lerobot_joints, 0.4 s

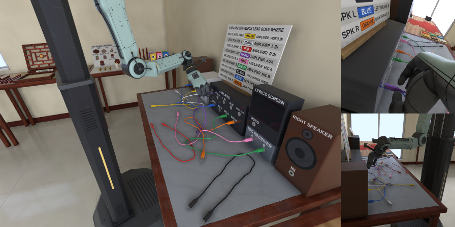R joints -6 5 90 -42 -97 123, 530 -112 894, 32 -14 -94, -41 -91 0, 7, tips 22 38 129, 24 76 131, 8 52 89, -13 48 79. Torso joints 803. Base. Camera -145 -803 1310, 45 75 -49, 84 -54 -6
{"j1.pos": -5.6, "j2.pos": 4.6, "j3.pos": 89.7, "j4.pos": -41.5, "j5.pos": -96.5, "j6.pos": 122.8, "grip.pos": 6, "thumb_x.pos": 22.2, "thumb_y.pos": 37.8, "thumb_z.pos": 128.9, "index_x.pos": 23.6, "index_y.pos": 75.7, "index_z.pos": 130.6, "middle_x.pos": 8.3, "middle_y.pos": 52.3, "middle_z.pos": 89.1, "ring_x.pos": -13.3, "ring_y.pos": 48.3, "ring_z.pos": 79.4, "t1.pos": 802.7, "forward.pos": 0.0, "left.pos": 0.0, "turn_left.pos": 0.0}

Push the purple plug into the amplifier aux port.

{"j1.pos": -6.1, "j2.pos": 4.1, "j3.pos": 89.9, "j4.pos": -41.9, "j5.pos": -96.7, "j6.pos": 123.8, "grip.pos": 6, "thumb_x.pos": 22.1, "thumb_y.pos": 37.5, "thumb_z.pos": 128.2, "index_x.pos": 23.8, "index_y.pos": 75.9, "index_z.pos": 130.6, "middle_x.pos": 8.3, "middle_y.pos": 52.3, "middle_z.pos": 89.3, "ring_x.pos": -13.2, "ring_y.pos": 48.2, "ring_z.pos": 79.4, "t1.pos": 802.7, "forward.pos": 0.1, "left.pos": 0.0, "turn_left.pos": 0.0}
